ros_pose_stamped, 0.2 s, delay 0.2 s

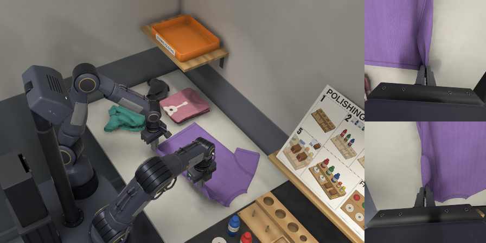R 452 -198 88, 2 0 -100, 100 5 2, 4. L 419 108 40, 2 0 -100, -99 -15 -2, 3. Base. Camera -157 -914 1404, 40 57 -72, 83 -55 3
right_pose: {position: {x: 0.4520, y: -0.1980, z: 0.0885}, orientation: {x: 0.691, y: 0.723, z: 0.007, w: 0.010}}
right_gripper: {position: 0.0038}
left_pose: {position: {x: 0.4192, y: 0.1084, z: 0.0396}, orientation: {x: -0.759, y: 0.651, z: -0.010, w: 0.006}}
left_gripper: {position: 0.0033}
base: {forward: 0.0000, left: 0.0000, turn_left: 0.000}

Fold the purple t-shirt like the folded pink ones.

right_pose: {position: {x: 0.4116, y: -0.2016, z: 0.0720}, orientation: {x: 0.682, y: 0.731, z: 0.012, w: 0.017}}
right_gripper: {position: 0.0030}
left_pose: {position: {x: 0.4034, y: 0.1088, z: 0.0339}, orientation: {x: -0.754, y: 0.657, z: -0.020, w: 0.011}}
left_gripper: {position: 0.0003}
base: {forward: 0.0001, left: -0.0002, turn_left: -0.001}
